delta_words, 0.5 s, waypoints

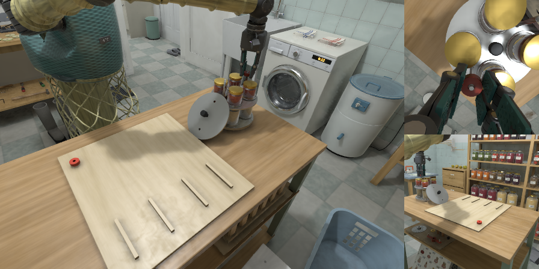R 193 360 811, 0 100 1, -92 0 39, 25. Base. Camera 565, 2 65 76, 100 -3 0

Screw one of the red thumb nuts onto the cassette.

R right 1 cw 59 tipleft 1 close 6 B500500500
